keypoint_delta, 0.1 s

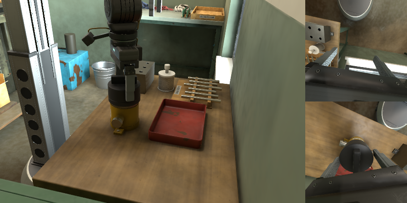R -66 288 620, 0 100 0, -34 1 94, 99. L 18 161 1139, 0 100 0, 27 0 96, 110. Camera 403, 2 47 88, 100 -4 0

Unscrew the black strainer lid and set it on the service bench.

R499500500499500500502500501 L500500500
